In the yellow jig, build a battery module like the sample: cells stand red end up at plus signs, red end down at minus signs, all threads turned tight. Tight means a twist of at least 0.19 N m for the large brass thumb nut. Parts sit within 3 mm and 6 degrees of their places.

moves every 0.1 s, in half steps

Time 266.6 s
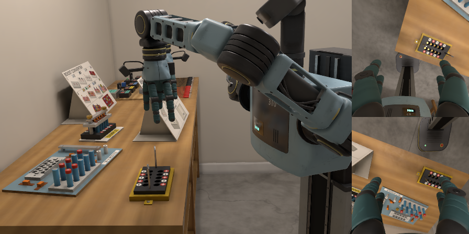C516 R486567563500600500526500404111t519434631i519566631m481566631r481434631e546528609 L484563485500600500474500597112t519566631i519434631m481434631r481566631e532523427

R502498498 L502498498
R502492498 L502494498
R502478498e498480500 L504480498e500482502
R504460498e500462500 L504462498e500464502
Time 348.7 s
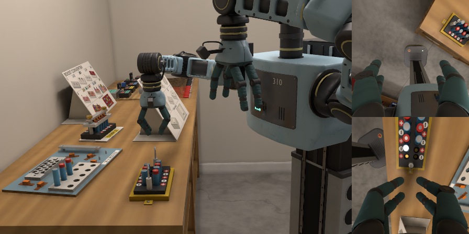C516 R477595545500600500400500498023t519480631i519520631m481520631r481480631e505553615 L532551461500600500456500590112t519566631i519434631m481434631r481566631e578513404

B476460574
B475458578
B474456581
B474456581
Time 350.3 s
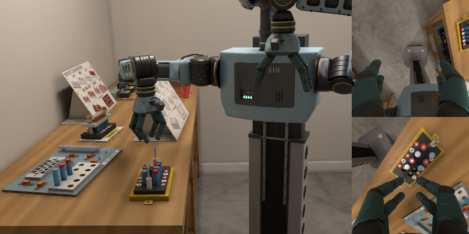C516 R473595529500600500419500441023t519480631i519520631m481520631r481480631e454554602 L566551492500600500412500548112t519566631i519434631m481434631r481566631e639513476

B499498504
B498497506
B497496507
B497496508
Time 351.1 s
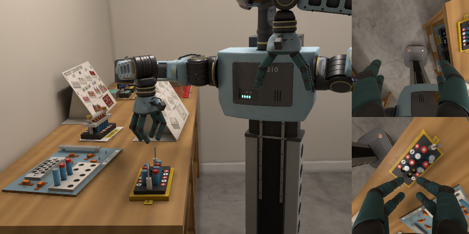C516 R473595528500600500422500437023t519480631i519520631m481520631r481480631e451554600 L568551496500600500410500544112t519566631i519434631m481434631r481566631e641513482

B495492514
B494492515
B494492516
B494492516
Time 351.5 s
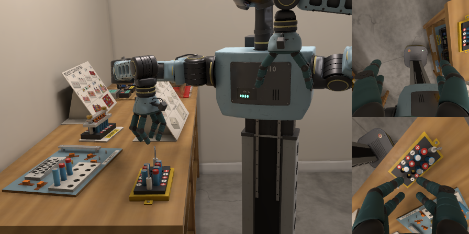C516 R474595527500600500425500434023t519480631i519520631m481520631r481480631e448554598 L570551499500600500408500539112t519566631i519434631m481434631r481566631e643513488

B494491517
B494491517
B494491517
B494491517
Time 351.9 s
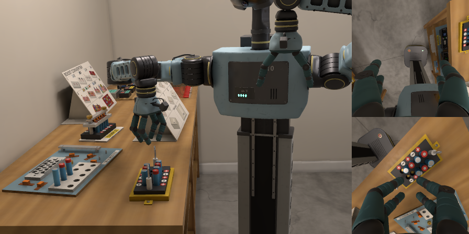C516 R474595526500600500428500430023t519480631i519520631m481520631r481480631e445554595 L571551503500600500406500535112t519566631i519434631m481434631r481566631e645513496

B494491518
B494491518
B494491517
B494491516
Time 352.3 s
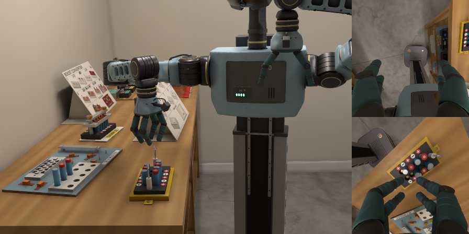C516 R474595524500600500432500427023t519480631i519520631m481520631r481480631e442554592 L573551507500600500405500530112t519566631i519434631m481434631r481566631e647513503

B494492516
B495492515
B495492514
B495493513
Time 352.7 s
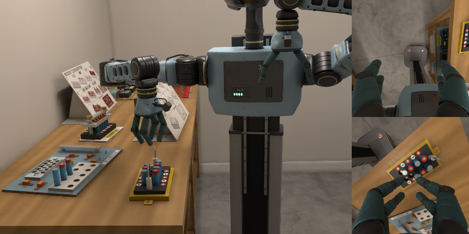C516 R474595523500600500435500424023t519480631i519520631m481520631r481480631e439554589 L574551510500600500403500526112t519566631i519434631m481434631r481566631e648513510

B495494513
B496494512
B496494510
B497495509
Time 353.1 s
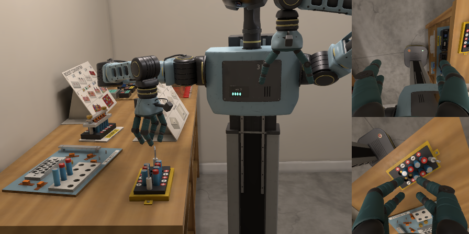C516 R475595522500600500438500422023t519480631i519520631m481520631r481480631e437554587 L574551512500600500403500523112t519566631i519434631m481434631r481566631e649513515

B498496508
B498497506
B498498504
B499499503
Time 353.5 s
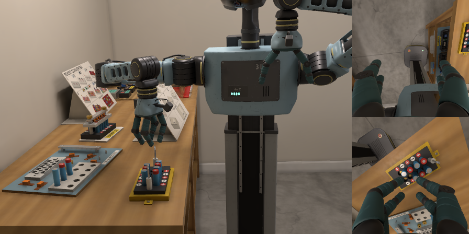C516 R475595522500600500439500421023t519480631i519520631m481520631r481480631e436554586 L575551514500600500402500521112t519566631i519434631m481434631r481566631e649513518

hold
hold
hold
hold
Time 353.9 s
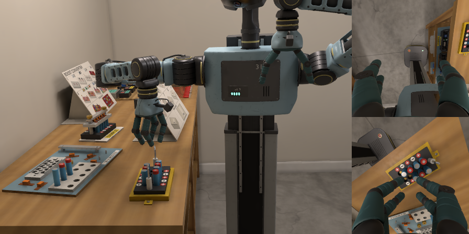C516 R475595522500600500439500420023t519480631i519520631m481520631r481480631e436554586 L575551514500600500402500521112t519566631i519434631m481434631r481566631e649513518

hold
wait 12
R498500504500502500500t500499500i500502500m500501500r500499500
R479504510500514500500t500496500i500505500m500504500r500496500
R452508519500530500500
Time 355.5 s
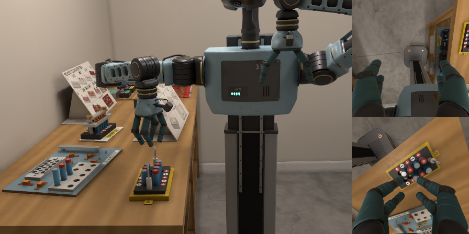C516 R474595522500600500438500422026t519479631i519521631m481521631r481479631e436554587 L575551513500600500402500521112t519566631i519434631m481434631r481566631e649513518

R418516532500552500500
R393520541500568500500
R370526549500580500500
R360528552500588502500
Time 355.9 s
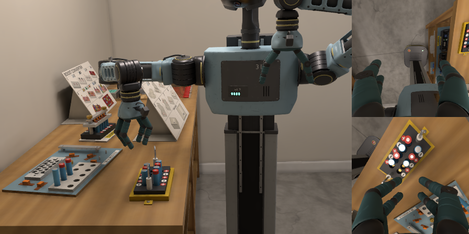C516 R459598527501600500416501446032t519476631i519524631m481524631r481476631e437553600 L575551514500600500402500521112t519566631i519434631m481434631r481566631e649513518

R354530553500592502500
R352530551500594502500
R350528548500596502500e513500546
R350528548502594502500e511502531
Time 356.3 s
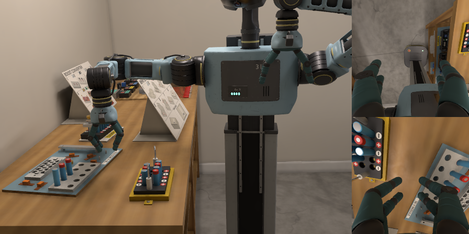C516 R436603535501600500400501494032t519476631i519524631m481524631r481476631e440551611 L575551514500600500402500521112t519566631i519434631m481434631r481566631e649513518

R356528545502590502500
R369526540502584502500
R390522533500572502500
R413516525500556504500
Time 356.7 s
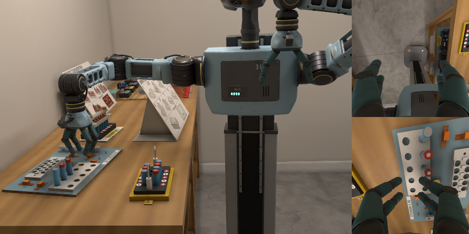C516 R414608541501600500408501540032t519476631i519524631m481524631r481476631e440551613 L575551514500600500402500521112t519566631i519434631m481434631r481566631e649513518

R446510514500536504500
R473504507
hold
hold
